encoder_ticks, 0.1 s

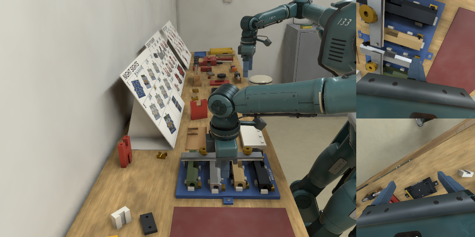R joints 115 71 -119 117 -85 82 -129, 390 -330 123, 0 0 -100, 15 99 0, 110. L joints 92 74 -104 95 -83 75 -151, 437 406 62, 1 -14 -99, -17 98 -14, 0. Torso joints 417. Base. Camera 387 1065 510, 22 -89 -41, -98 -21 -6
3360,2861,695,3375,1077,2985,584,110,3099,2891,866,3132,1104,2901,332,0,417,0,0,2048

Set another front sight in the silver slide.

3360,2860,695,3374,1077,2985,583,110,3102,2889,873,3145,1097,2913,510,20,417,0,0,2048
